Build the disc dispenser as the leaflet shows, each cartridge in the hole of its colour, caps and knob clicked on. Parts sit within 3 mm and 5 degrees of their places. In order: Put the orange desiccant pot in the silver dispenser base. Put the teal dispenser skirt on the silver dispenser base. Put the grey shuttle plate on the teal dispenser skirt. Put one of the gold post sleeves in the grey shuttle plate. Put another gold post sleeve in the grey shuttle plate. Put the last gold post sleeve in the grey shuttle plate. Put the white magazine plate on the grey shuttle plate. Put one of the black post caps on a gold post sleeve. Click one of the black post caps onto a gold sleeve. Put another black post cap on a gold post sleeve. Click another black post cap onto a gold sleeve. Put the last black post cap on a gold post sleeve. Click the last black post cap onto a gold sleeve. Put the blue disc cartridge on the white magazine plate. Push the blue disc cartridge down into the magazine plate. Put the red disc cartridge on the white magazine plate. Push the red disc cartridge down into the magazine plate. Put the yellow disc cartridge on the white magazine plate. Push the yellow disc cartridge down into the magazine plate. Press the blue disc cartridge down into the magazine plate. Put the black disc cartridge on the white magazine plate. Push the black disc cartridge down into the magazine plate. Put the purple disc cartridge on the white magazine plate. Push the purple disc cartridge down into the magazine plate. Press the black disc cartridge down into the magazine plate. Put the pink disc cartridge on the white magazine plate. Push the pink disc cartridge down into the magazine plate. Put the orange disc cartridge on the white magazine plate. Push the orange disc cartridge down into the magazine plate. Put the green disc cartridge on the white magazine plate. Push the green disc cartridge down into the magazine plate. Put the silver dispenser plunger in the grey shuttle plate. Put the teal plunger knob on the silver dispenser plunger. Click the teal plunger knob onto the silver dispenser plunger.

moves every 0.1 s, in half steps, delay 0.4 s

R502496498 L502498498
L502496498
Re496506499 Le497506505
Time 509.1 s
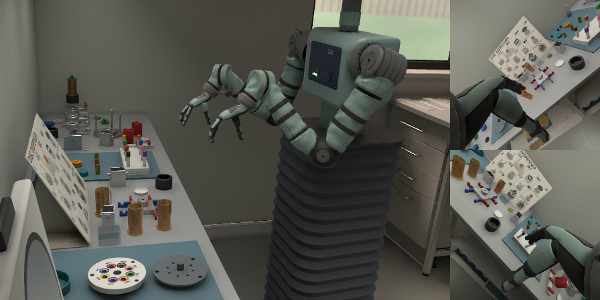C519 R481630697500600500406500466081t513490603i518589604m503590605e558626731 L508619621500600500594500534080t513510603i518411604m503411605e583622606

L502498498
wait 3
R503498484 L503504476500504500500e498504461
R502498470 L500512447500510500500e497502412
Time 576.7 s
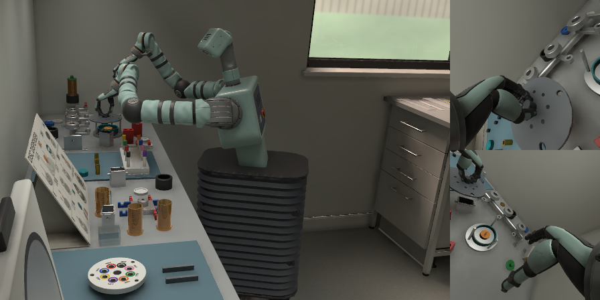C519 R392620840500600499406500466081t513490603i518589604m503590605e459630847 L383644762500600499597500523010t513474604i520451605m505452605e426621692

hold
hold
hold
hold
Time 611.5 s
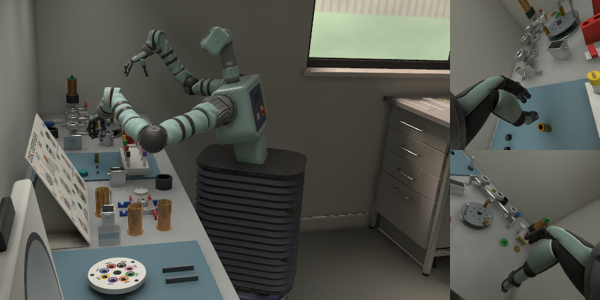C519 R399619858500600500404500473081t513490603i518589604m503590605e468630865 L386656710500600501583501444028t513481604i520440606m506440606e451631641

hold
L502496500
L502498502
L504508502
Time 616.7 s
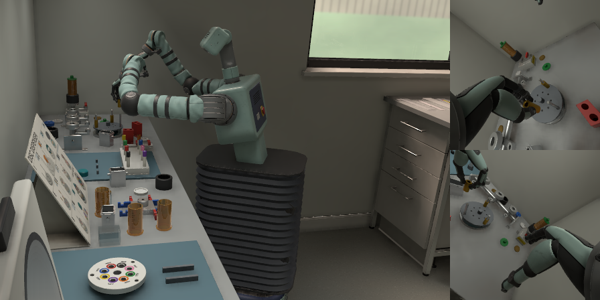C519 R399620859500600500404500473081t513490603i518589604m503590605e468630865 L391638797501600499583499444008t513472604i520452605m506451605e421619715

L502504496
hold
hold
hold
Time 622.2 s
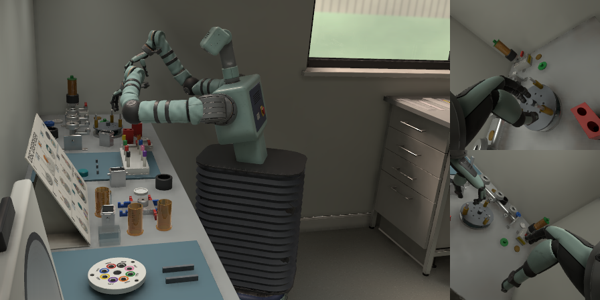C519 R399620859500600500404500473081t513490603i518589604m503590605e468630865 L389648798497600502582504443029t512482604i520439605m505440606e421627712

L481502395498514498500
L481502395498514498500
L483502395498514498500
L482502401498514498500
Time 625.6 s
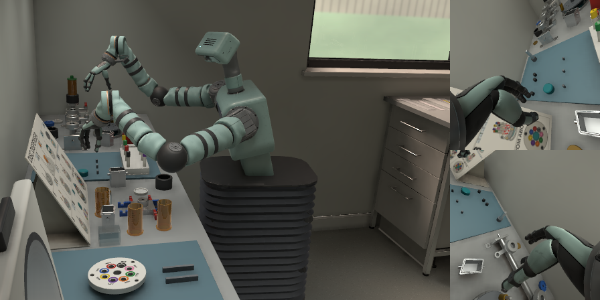C519 R373620768500600499420500440081t513490603i518589604m503590605e436631799 L396644651499600500587501451029t512482604i520439605m505440606e470629599

B506544561
B506538555
B505529543
B503519528
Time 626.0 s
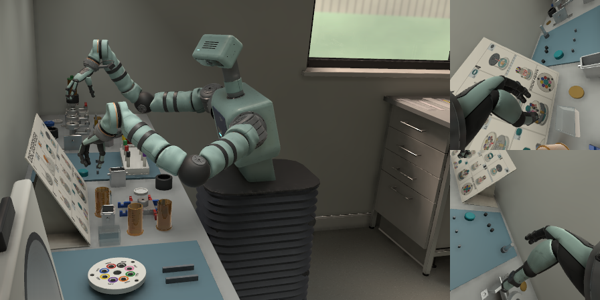C519 R367620721500600500431500428081t513490603i518589604m503590605e424630768 L408645609499600501594501466029t512482604i520439605m505440606e488630575

hold
hold
hold
hold
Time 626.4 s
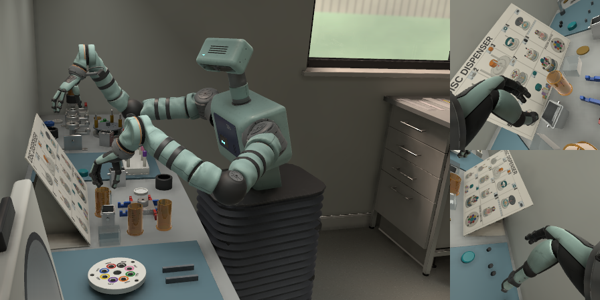C519 R368619679500600501442500418081t513490603i518589604m503590605e417630732 L426645575499600501598501481029t512482604i520439605m505440606e512629551

hold
hold
hold
hold
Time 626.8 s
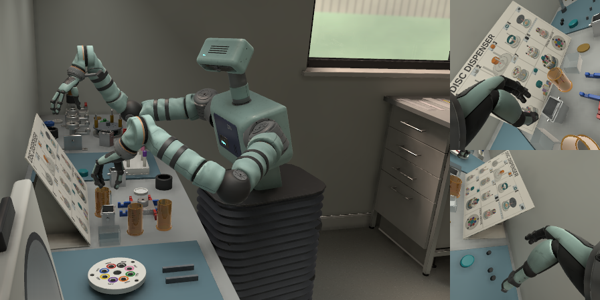C519 R368620679500600500443500418081t513490603i518589604m503590605e417630727 L427644575499600500598501482029t512482604i520439605m505440606e515629549

L503496500
L505500482t500506500i500494500m500494499
L508506456t500512500i500489500m500488499
L513510432t500516500i499485500m500484500
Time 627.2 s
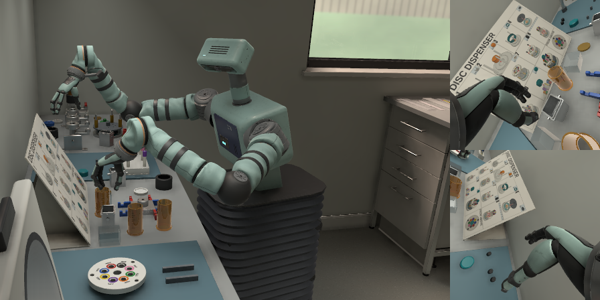C519 R368620678500600500443500418081t513490603i518589604m503590605e417630727 L427645574499600500598501482029t512482604i520439605m505440606e515629549

L515510417500498500500
L515512411
L515514408i500498500
L515514408
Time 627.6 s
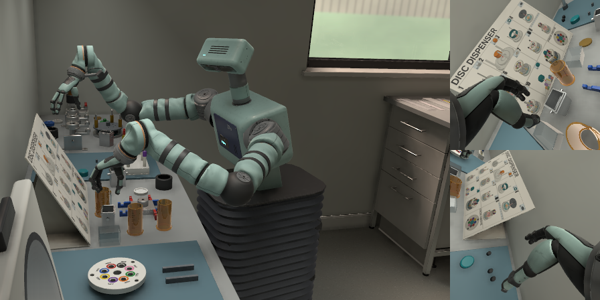C519 R368620678500600500443500418081t513490603i518589604m503590605e417630727 L428646567499600500598501481045t512489604i520431605m505432605e517630548

L515514408
L517514407497498500500
L515514408
L515514408499498499500
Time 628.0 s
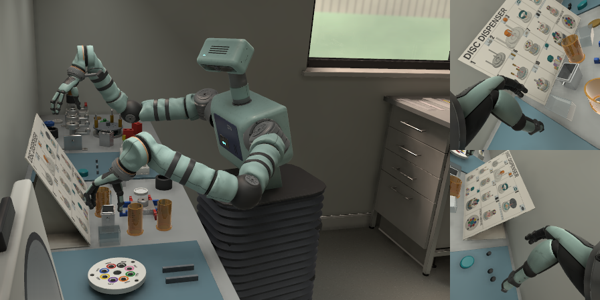C519 R368620678500600500443500418081t513490603i518589604m503590605e417630727 L431650547499600501598501482063t512499604i520423605m505423605e522631547

L515520411
L512530423
L509542439
L507544466
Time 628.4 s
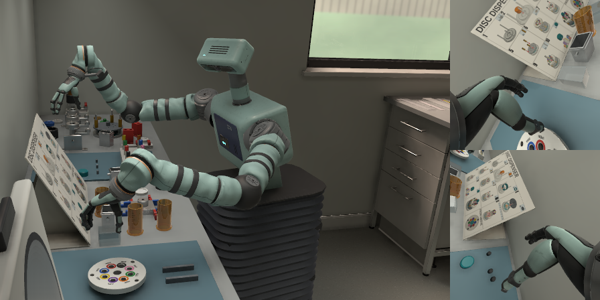C519 R368620678500600500443500418081t513490603i518589604m503590605e417630727 L434654526499600501599501483063t512499604i520423605m505423605e522631547

L503536492
L503518503
hold
L501496504
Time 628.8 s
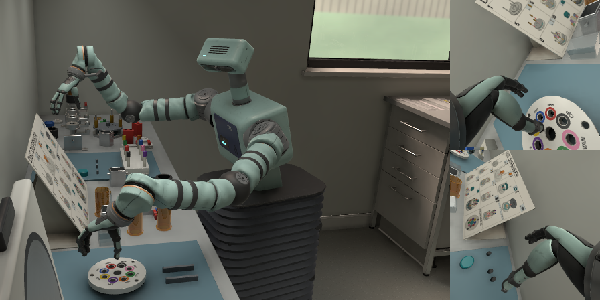C519 R368620678500600500443500418081t513490603i518589604m503590605e417630727 L436662510500600501599500483063t512499604i520423605m505423605e514630549

hold
hold
L503496503
hold
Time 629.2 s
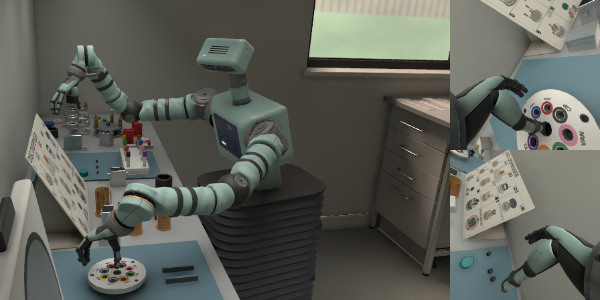C519 R368619678500600500443500418081t513490603i518589604m503590605e417630727 L436666509500600500599500483063t512499604i520423605m505423605e514632550

L504494504
hold
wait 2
L506508503
L507520502
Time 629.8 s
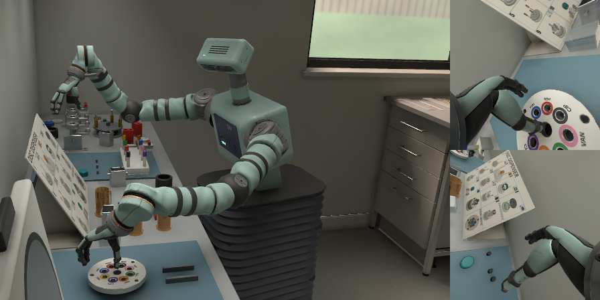C519 R368620678500600500443500418081t513490603i518589604m503590605e417630727 L436666509500600500599500483063t512499604i520423605m505423605e514632549

L506522500
L504518502
L503510503
hold
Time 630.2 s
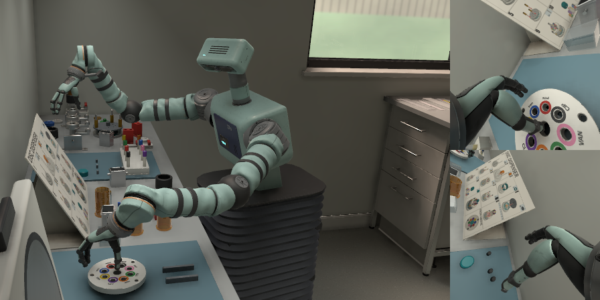C519 R368620678500600500443500418081t513490603i518589604m503590605e417630727 L437668509500600500599500483063t512499604i520423605m505423605e514632549

hold
hold
Lt500494500i500504500m500505500
L501496504
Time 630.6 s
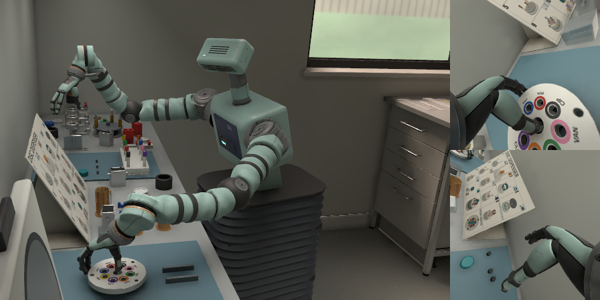C519 R368620678500600500443500418081t513490603i518589604m503590605e417630727 L437672509500600500599500483063t512499604i520423605m505423605e515634550

Lt500494500i500504500m500505500
Lt500495500i500505500m500505500
Lt500499500i501500500m500501500
Lt500492500i500502500m500503499
Lt501485499i499505500m500505499
Lt501481499i499508500m500508499
L501484504t501483499
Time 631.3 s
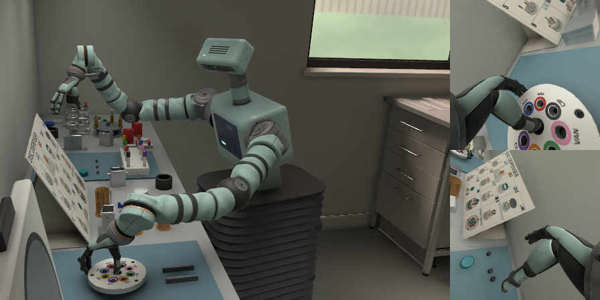C519 R368620678500600500443500418081t513490603i518589604m503590605e417630727 L437672509500600500599500483054t513494604i520427605m505428606e514634550

L501462507500498500500t501483498i499510499m500510498
L498440521500492500500i499510500
L490424545500486500500t500483498
L484428567500482500500i500508500m500509499
L479442583500476500500
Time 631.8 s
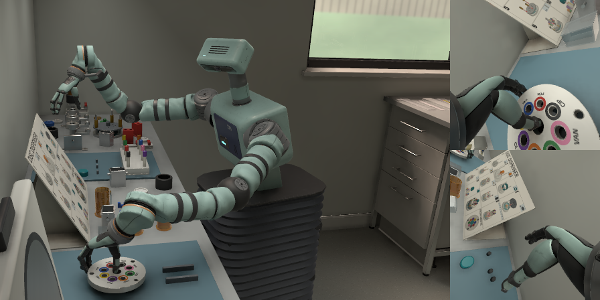C519 R368620678500600500443500418081t513490603i518589604m503590605e417630727 L437670509500600500599500484052t513492605i520427605m505427605e514634550

L475456593500472500500
L472466595500472500500
L472474598501472501500
L473476600501470501500
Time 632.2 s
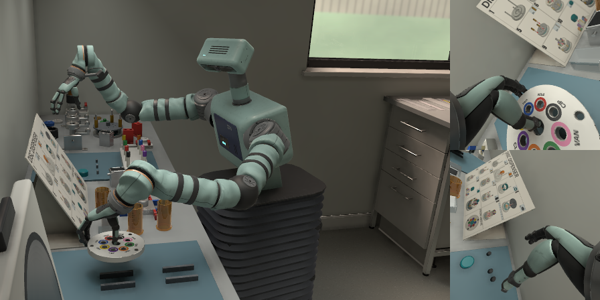C519 R368619678500600500443500418081t513490603i518589604m503590605e417630727 L434656520500600500600500495052t512492605i520428606m505428605e520631547

L473478600501470499500
L472478598503470500500
L472478598501470501500
L472480598501470499500
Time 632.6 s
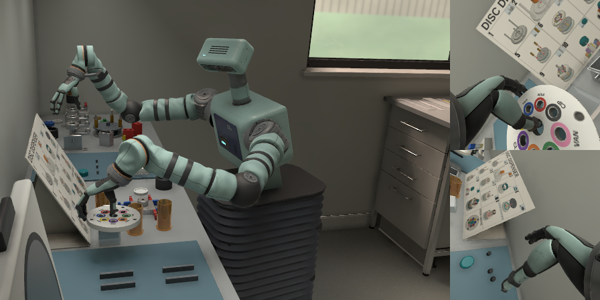C519 R368620678500600500443500418081t513490603i518589604m503590605e417630727 L427650541500600499598500518052t512492605i520428606m505428605e521629547

L472478598501470499500
L473478600501470501500
L473480597501472501500
L473482594501472499500
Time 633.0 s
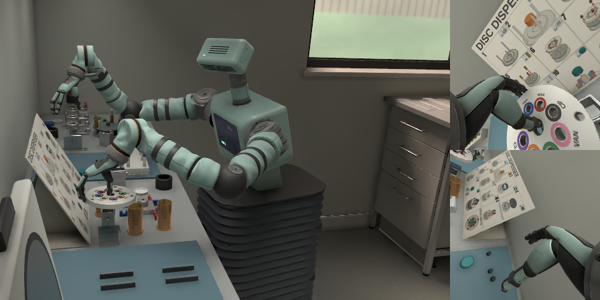C519 R368620678500600500443500418081t513490603i518589604m503590605e417630727 L421646563500600499592500540052t512492605i520428606m505428605e512626549

L478490581501474499500
L486504558501482501500
L495510532501490501500t502482498i499508499e475510526
hold
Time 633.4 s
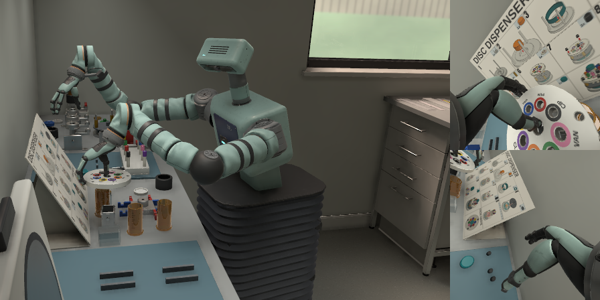C519 R368620678500600500443500418081t513490603i518589604m503590605e417630727 L414643584500600500581500559052t512492605i520428606m505428605e497620558

hold
L503496500
hold
B499497497
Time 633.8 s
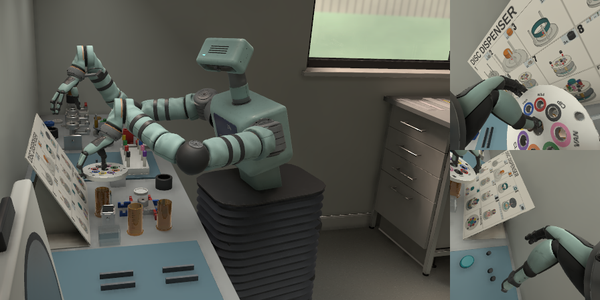C519 R368620678500600500443500418081t513490603i518589604m503590605e417630727 L411644595500600500573500569052t513492605i520428605m505428605e487617567

B497486488
B493472475
L500492514 B489460464
B486452456
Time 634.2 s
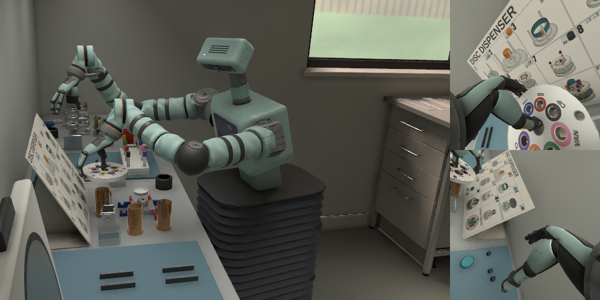C519 R368620678500600500443500418081t513490603i518589604m503590605e417630727 L411644595500600500573500568051t513492605i520428605m505428605e486617567

B484446452
B484446451
B486451455
B489459462
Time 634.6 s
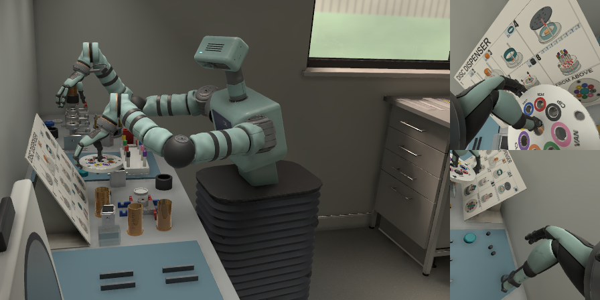C519 R366620707500600500436500423081t513490603i518589604m503590605e419630748 L401644620500600500579500562051t513492605i520428605m505428605e476617583

B492470472
B495483484
B499491492
B501486489
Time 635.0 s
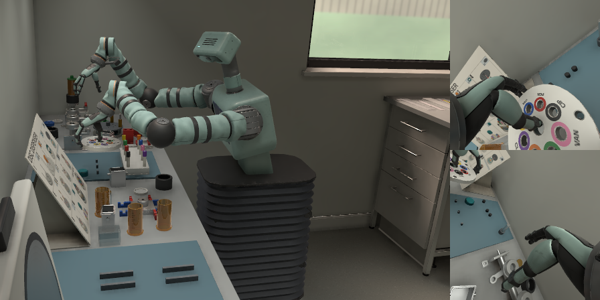C519 R368620757500600499426500433081t513490603i518589604m503590605e426630789 L391644666500600499587500550051t513492605i520428605m505428605e459617617

B501473478
B500459467
B500449459
B499443455
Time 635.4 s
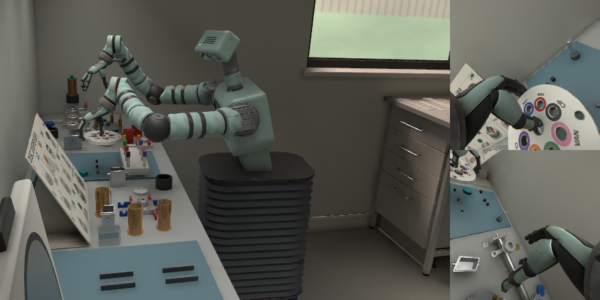C519 R370619771500600500423500437081t513490603i518589604m503590605e430630804 L388644680500600500589500546051t513492605i520428605m505428605e454618631

B499443454
B500448458
B500457464
Lt500483498i499508500 B500469474
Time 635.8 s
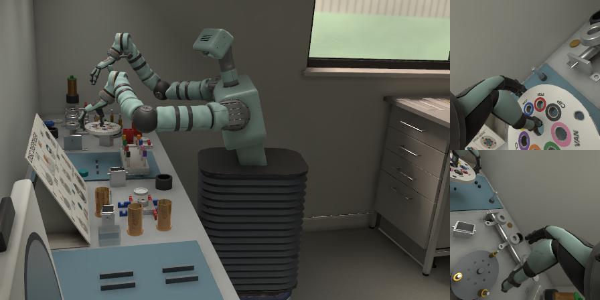C519 R372620810500600500416500446081t513490603i518589604m503590605e436630831 L381644717500600500593500536051t513492605i520428605m505428605e442617657

B500483486
hold
hold
hold
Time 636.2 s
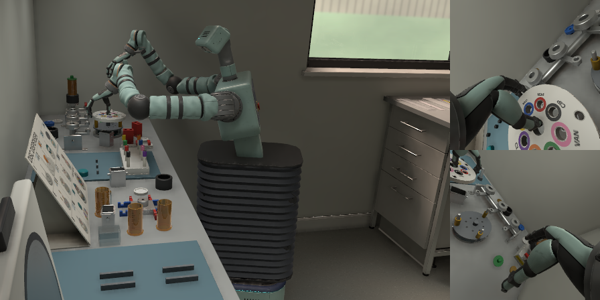C519 R381620851500600499410500456081t513490603i518589604m503590605e447630866 L378644758500600499597500524051t513492605i520428605m505428605e431617692

hold
hold
hold
hold
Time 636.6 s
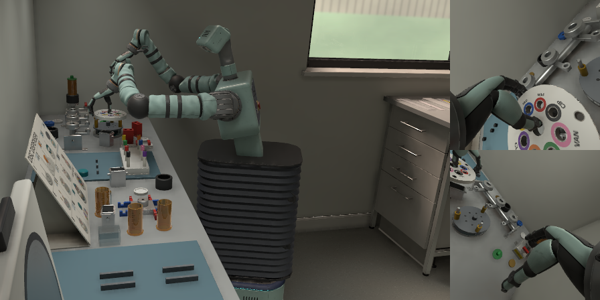C519 R382619854500600500410500457081t513490603i518589604m503590605e449630872 L378644760500600500597500523051t513492605i520428605m505428605e429618698

hold
L496488505
L489484517
L477494535501498498500
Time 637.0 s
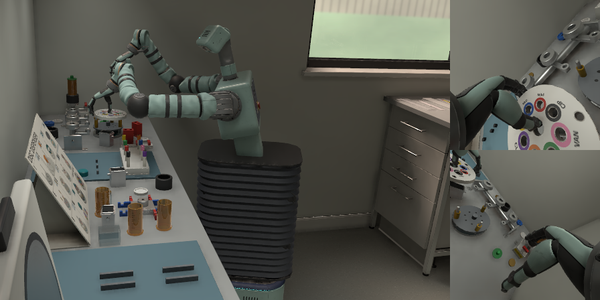C519 R382620855500600500409500457081t513490603i518589604m503590605e449630873 L378644762500600500597500523051t513492605i520428605m505428605e429617699

L466508551
L461516555501498498500
L462516551501498498500
L472510540501498498500
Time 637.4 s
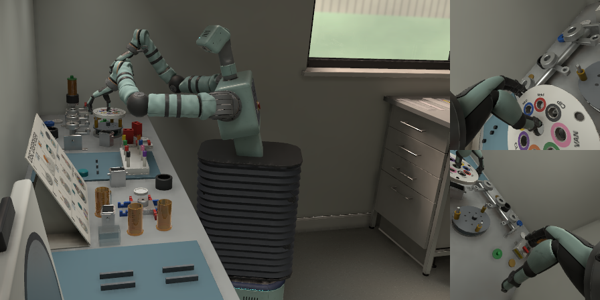C519 R382620855500600500410500457081t513490603i518589604m503590605e449630873 L375643764501600500597499523051t513492605i520428605m505428605e428617702

L483506528
L494500513
L500498500
hold
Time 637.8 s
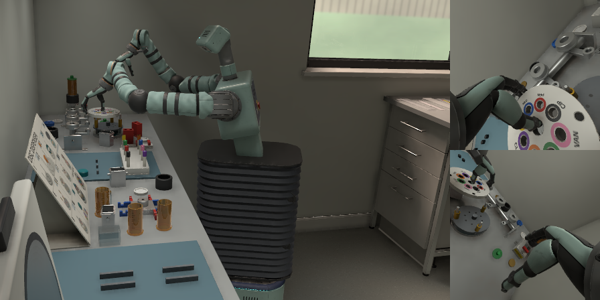C519 R382620855500600500410500457081t513490603i518589604m503590605e449630873 L366647776503600500597497525051t513492605i520428605m505428605e427617717

hold
hold
hold
Lt502483498m501509499
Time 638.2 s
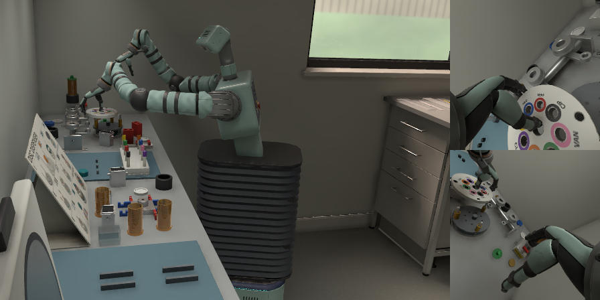C519 R382620855500600500410500457081t513490603i518589604m503590605e449630873 L364648779503600500597497525051t513492605i520428605m505428605e427617723

hold
Lt501483498
hold
hold
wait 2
